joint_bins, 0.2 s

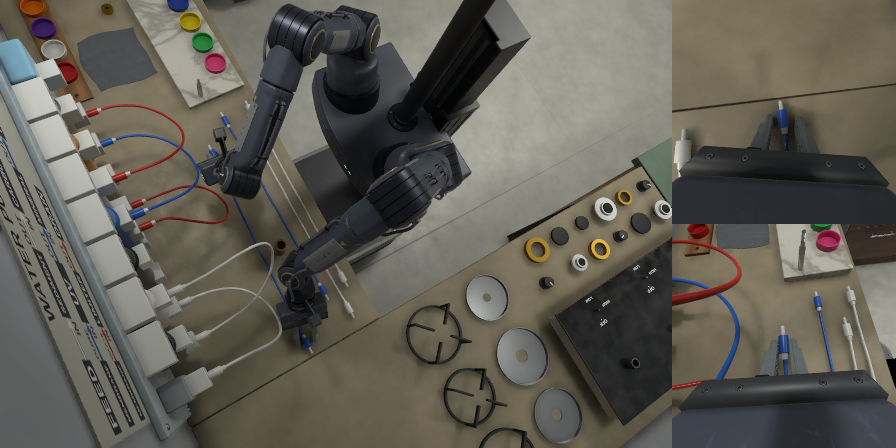R joints -34 58 -7 78 -44 83 141, 497 -93 940, -1 -65 -76, -100 1 0, 13. L joints -6 44 -21 102 -75 44 129, 499 404 877, 14 63 -77, 98 -22 0, 30. Torso joints 521. Base. Camera 661 384 2087, -29 -16 -94, -86 48 18

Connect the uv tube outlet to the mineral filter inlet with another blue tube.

128 128 128 128 128 128 128 1 128 129 128 128 128 128 128 1 128 128 128 128
